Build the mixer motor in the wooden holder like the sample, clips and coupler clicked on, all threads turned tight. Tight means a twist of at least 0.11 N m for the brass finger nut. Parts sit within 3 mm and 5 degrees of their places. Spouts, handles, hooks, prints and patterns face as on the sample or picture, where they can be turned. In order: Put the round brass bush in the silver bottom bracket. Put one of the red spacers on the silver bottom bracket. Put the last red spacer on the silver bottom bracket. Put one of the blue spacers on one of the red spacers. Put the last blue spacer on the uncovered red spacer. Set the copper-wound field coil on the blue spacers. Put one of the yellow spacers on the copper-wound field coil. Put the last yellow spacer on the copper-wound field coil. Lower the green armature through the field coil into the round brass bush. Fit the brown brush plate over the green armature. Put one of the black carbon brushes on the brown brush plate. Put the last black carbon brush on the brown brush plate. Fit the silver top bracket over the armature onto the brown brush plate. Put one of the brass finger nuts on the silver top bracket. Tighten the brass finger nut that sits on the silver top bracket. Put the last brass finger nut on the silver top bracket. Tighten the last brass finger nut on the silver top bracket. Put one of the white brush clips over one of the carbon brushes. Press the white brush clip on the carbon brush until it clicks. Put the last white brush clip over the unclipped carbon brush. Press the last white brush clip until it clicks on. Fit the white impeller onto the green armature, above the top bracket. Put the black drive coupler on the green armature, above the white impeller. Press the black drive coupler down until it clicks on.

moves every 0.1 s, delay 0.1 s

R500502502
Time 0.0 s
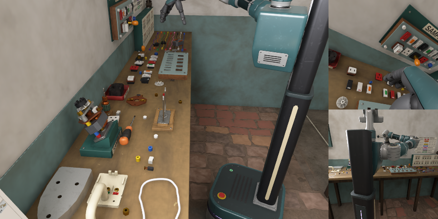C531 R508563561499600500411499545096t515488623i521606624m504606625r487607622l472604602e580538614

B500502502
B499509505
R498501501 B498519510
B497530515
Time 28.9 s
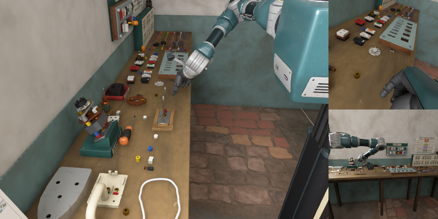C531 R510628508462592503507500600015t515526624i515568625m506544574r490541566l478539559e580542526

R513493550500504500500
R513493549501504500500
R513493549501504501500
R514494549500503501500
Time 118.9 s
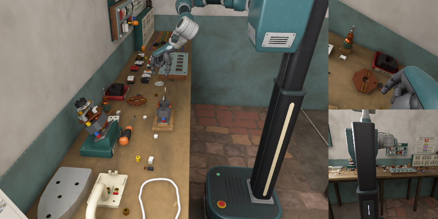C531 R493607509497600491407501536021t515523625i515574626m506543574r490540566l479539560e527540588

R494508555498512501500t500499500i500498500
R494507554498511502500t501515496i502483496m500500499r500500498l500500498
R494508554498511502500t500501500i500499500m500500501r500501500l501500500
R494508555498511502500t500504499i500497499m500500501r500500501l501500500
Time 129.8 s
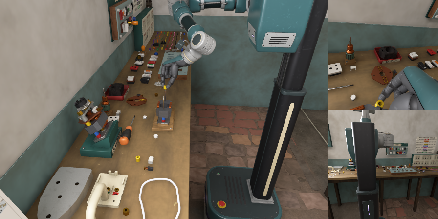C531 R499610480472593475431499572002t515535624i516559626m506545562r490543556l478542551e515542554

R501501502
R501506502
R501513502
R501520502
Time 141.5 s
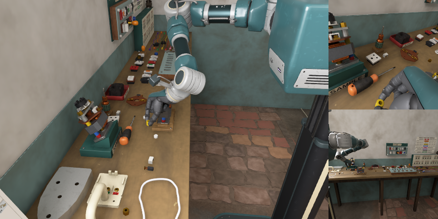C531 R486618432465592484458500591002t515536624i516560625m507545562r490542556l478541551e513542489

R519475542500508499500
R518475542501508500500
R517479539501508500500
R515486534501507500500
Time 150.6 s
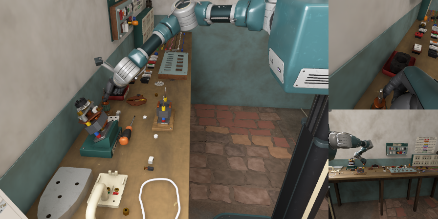C531 R436625482450586497495501600006t515532623i516563625m506544568r490540560l479540554e519545501

R501492499
R502483498m500500497r500501498l500501498
R509470497
R519462496500501500500
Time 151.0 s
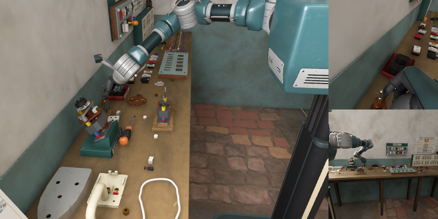C531 R436620482450586497495501600007t515532624i515563625m507544564r490541557l479541552e520543502

R533467494500503500500m500501499r499502499l500501499
R543477491500504500500
R549486490500504500500
R550490490500503500500e511493512
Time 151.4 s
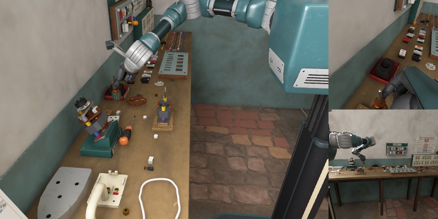C531 R451608479450586499499501600007t515532624i515563625m507545563r490542556l478542551e525536509

R551492490500503500500
R551492490500504500500
R552492490500504500500
R552492489500504500500
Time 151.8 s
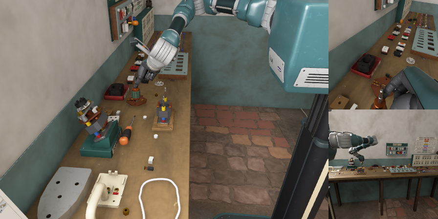C531 R473605475449586501504501600007t515532624i515563625m507545563r490542556l478542551e530534514

R551494489500504500500
R549498490500504499500e499497497
R540508492500503499500e494495492
R529517494501502500500
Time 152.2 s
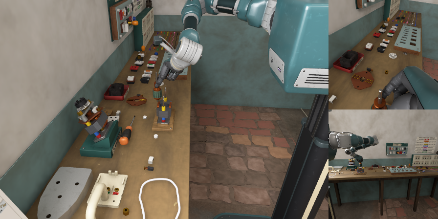C531 R494604471449586504509501600007t515532624i515563625m507545563r490542556l478542551e531534516

R515519496
R506515498
R502508499
hold
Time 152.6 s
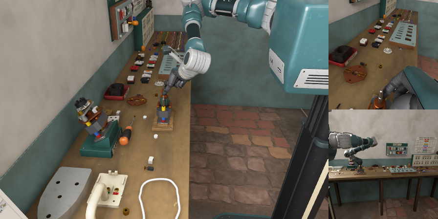C531 R499611470449586505510500599007t515532624i515563625m507545563r490542556l478542551e528537513

hold
hold
hold
R501498499500500501500
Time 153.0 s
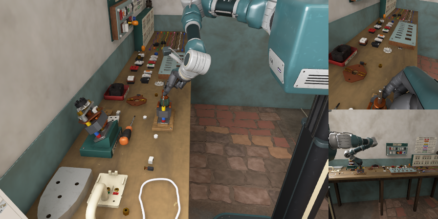C531 R499612470449586505510500599007t515532624i515563625m507545563r490542556l478542551e528537513

R501499499500500502500
R502500499500501502500
R502501498500501502500
R501502498500500502500
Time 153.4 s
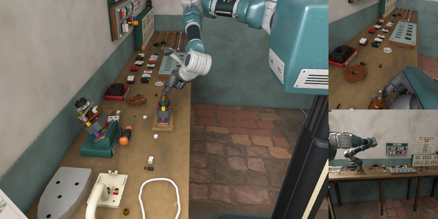C531 R499612470448585505511501599007t515532624i515563625m507545563r490542556l478542551e528538513

R501504499
R501505499
R501504499
R501504499
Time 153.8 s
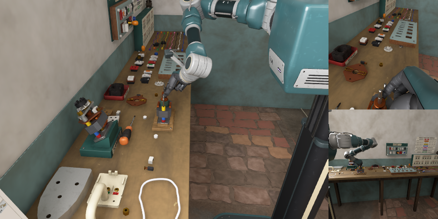C531 R499614470446584505511501599007t515532624i515563625m507545563r490542556l478542551e528539512

R502504499
R502504499
R501504499
R501505498
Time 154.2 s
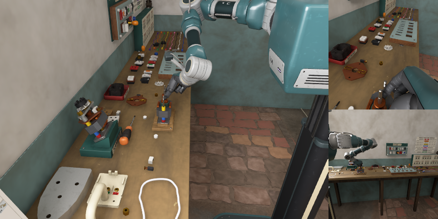C531 R499616470446584505511501599007t515532624i515563625m507545563r490542556l478542551e528541512

R501505498
R501504499
R501504499
R501504499
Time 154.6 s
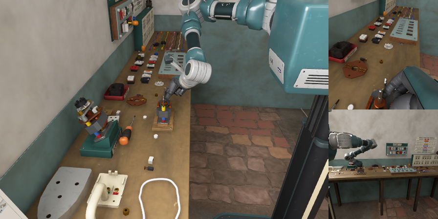C531 R499619470446584505511501599007t515532624i515563625m507545563r490542556l478542551e527542511

R501502499
hold
hold
R501499499500501500500t501511497i502489497
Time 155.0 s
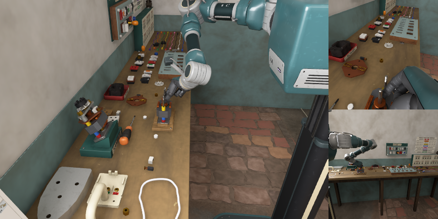C531 R499620470446584505511501599007t515532624i515563625m507545563r490542556l478542551e527543511

Rt500502500i500498500
Rt500499500i500501500
Rt500499500i500501500
Rt500498499i500502499
Rt500498500i500502500
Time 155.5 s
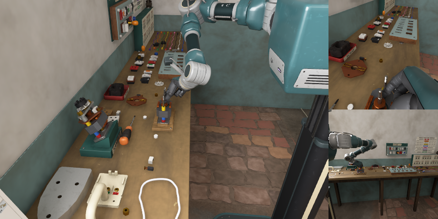C531 R499620470446584505512501599010t515530624i515565625m507545563r490542556l478542551e527543511

Rt500497500i500503500
R502499498i500502500m500499502r500499502l500499501
R507494498t501497500i500502500m500499506r500499504l500498504
R513486497m500498507l501497504
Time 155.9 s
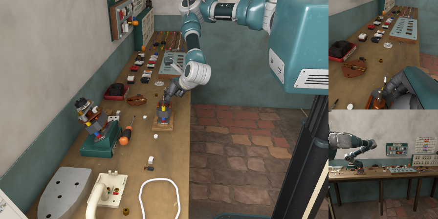C531 R499620470447584505512501599014t514527624i515567625m507544564r490542557l478541551e527543511

R516472498m500499507r500499506l501499505
R513462499500499499500i500501500m500500502
R492470509500495496500m500500502r500499505l500500503e516466516
R468486520500490492500t500496500i500504500m500500502r500500502e524465521
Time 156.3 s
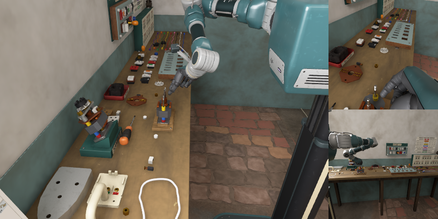C531 R504608470448585504510501599016t515525624i515569625m507543571r490540564l478539557e529538514

R455500526500487490500t500490501i500509501r500500502l500500502e526479520
R453509527501486490500t500485500i500514500m500501502e519490514
R454513527501486490500t500483500i500517500l501500501e515501512
R456514526502485489500t500482500i500517500e512508511
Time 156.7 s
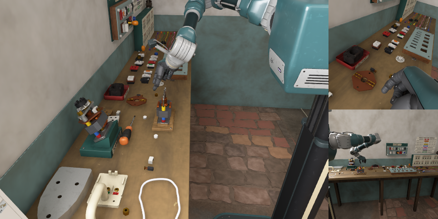C531 R486609481460592496492501600034t515513624i515581626m507543573r490540566l478539559e538528521

R462515527503485489500t500482500i500517500
R468515526503485490500t500484499i500515498e504508504
R477516525503485490500e504511504
R485517525504485490500i500503499e505510504
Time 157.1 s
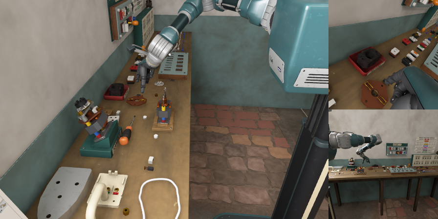C531 R471615493477597492470501595067t515491624i515602625m507543574r490540566l479539560e541531523

R489517524505484490500
R491517522506485490500e502509502
R492519520506486492500e500514501
R495523517505489493500
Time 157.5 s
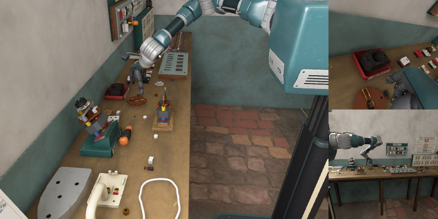C531 R466623503494600496449500586070t515489623i515604624m507543574r490540566l479539560e542534525

R498521510503493496500
R499516502
R501508499
hold
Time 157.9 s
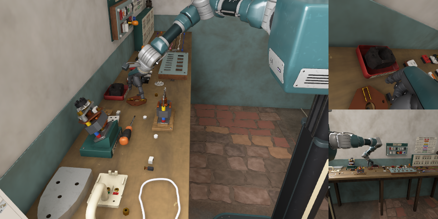C531 R465631508499600499442500581070t515489623i515604624m507543574r490540566l479539560e541539524

hold
R501500499
hold
Ri501501500m499500505r500500501
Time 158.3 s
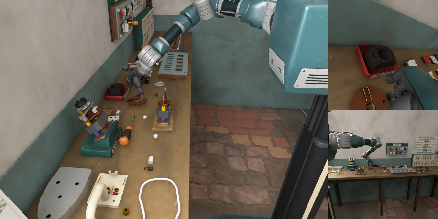C531 R465632508499600499442500581070t515489623i515604624m507543574r490540566l479539560e541539524

Ri503501500m499502521r500496511l500499504
Rt500499500i505501500m498522542r498511540l501500525
Ri505501500m498555544r495546553l497523546
Rm499553527r497565540l492558539
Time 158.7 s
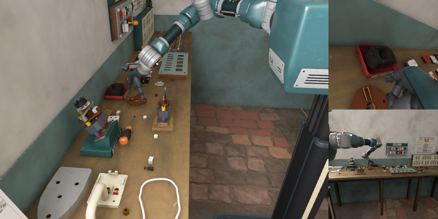C531 R465632508499600499442500582077t515488623i519605624m504554609r489542596l480537577e541539524

Rm500536508r499553514l492562516
Rm500517500r502523499l496538497
Rr501509498l500515494
R501500499t500501500i500499500m500503499
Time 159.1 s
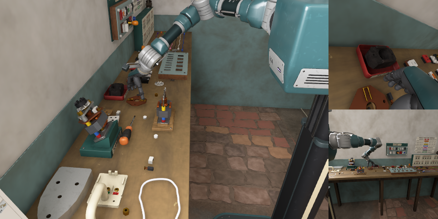C531 R465632508499600499442500582096t515488623i521606624m504604626r487603622l471600605e541539524

R501506499
R501512499
R501515499
R501515499t500505501i500495501m500497500r500498500l500498501
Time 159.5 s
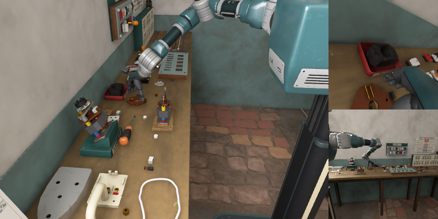C531 R465635508499600499442500582096t515489623i521604624m504605625r487606622l472603603e540541523

R501514498t500507502m500499500r500494500l500497502
R501511499t500512503i500493502m500498501
Rt500501500i500499500m500497500
R501501499
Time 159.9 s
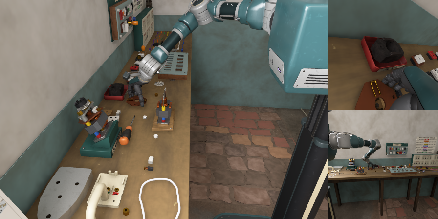C531 R465641508499600499442500582088t515498625i521598626m504603626r487601622l472601604e538544522

Rt500497500i500501500m500501500r500498500l500499501
Rt500508501i500495501m500499500r500494500l500495502
Rt500517501i500490501m500496500
Rt500502500i500496500r500497500l500499501
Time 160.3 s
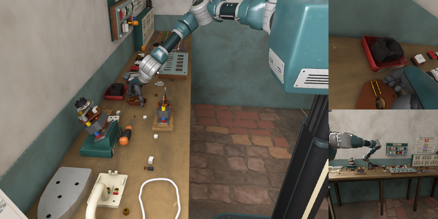C531 R465641508499600499442500582086t515499625i521597626m504601625r488596622l472597606e538544522

Rt500494499i500502500m500491500r500495500l500496502
Rt500501500i500499500m500499500r500499500l500498501
Rt500513501i500495501r500499500
Rt500522501i499491501m500502500r500498500
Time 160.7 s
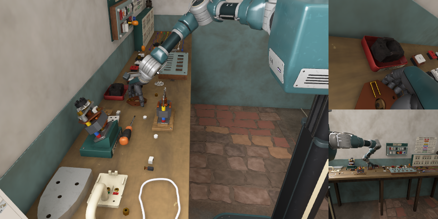C531 R465641508499600499442500582085t515497625i521597626m504596625r487593622l472594608e538544522

Rt500518501i499491501m500498500r500497500
Ri499490501m500496500
Ri500489501m500495500
hold
Ri500490501m500496500r501496500
hold
R501495499
R501488499
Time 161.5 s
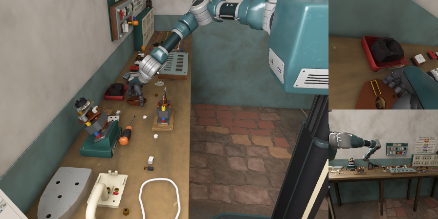C531 R465641508499600499442500582082t515500625i521596626m504597625r487593621l472594607e538544522

R501476498
R501463499
R501454496
R501450492e508477505
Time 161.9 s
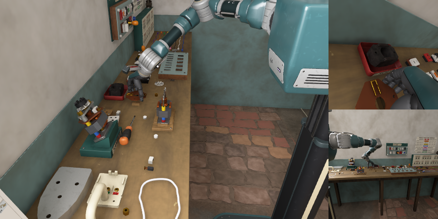C531 R465632507499600500442500582082t515500625i521596626m504597625r487593621l472594607e541540524

R503455481
R505465468
R511475460
R520482458
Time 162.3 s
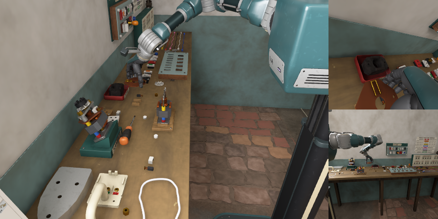C531 R466613500499600499442500582082t515500625i521596626m504597625r487593621l472594607e543531525

R530487461
R538490466
R542491470e503495502
R543492472e501495500
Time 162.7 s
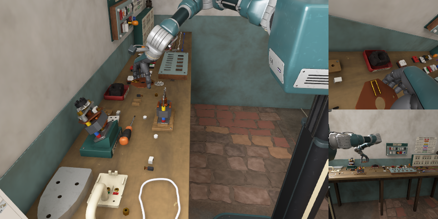C531 R478607483499600500442500581082t515500625i521596626m504597625r487593621l472594607e541529523

R541496473e497498497
R536500476
R526505483
R514510491
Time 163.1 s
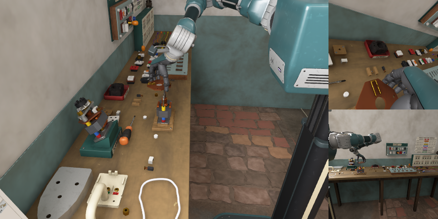C531 R495605472498600500442499582082t515500625i521596626m504597625r487593621l472594607e540528522

R505510496
hold
R501501499
hold
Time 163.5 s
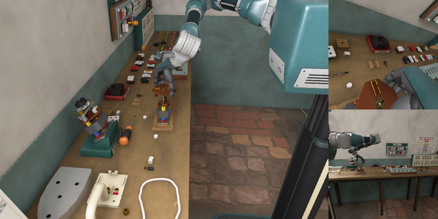C531 R498609470499600499442500582082t515500625i521596626m504597625r487593621l472594607e538530521

hold
R501500499500501500500
R501502499
R501503499
R501504499
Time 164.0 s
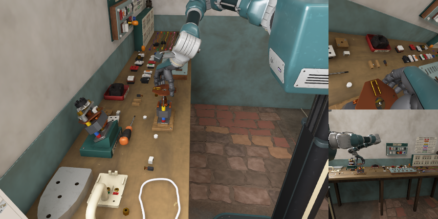C531 R498609470499600499443500582082t515500625i521596626m504597625r487593621l472594607e538530521

R501505499t499517500m500497500
R501506499
R501505499
R501505498
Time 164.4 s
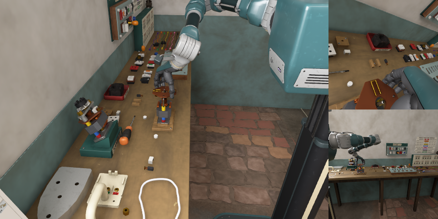C531 R498612470499600499443500582082t515500625i521596626m504597625r487593621l472594607e537531521

R500505498
R500505499
R501505499
R502505499
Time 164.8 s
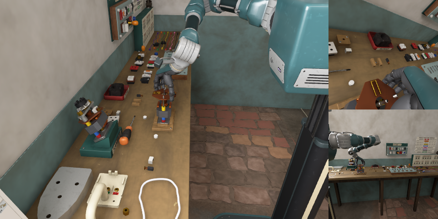C531 R498614470499600499443500582082t515500625i521596626m504597625r487593621l472594607e537533520

R501505499
R501505499
R501505499
R501505499
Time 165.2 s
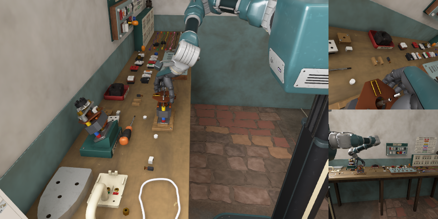C531 R498616470499600499443500582082t515500625i521596626m504597625r487593621l472594607e536534520

R501505499
R501505499
R501505499
R501505499
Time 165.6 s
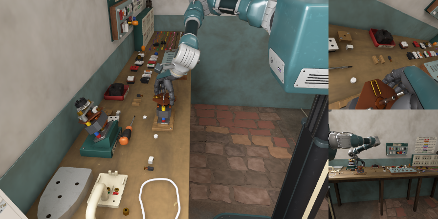C531 R498619470499600499443500582082t515500625i521596626m504597625r487593621l472594607e536535520

R501505499
R500505499
R500504498
R501502498
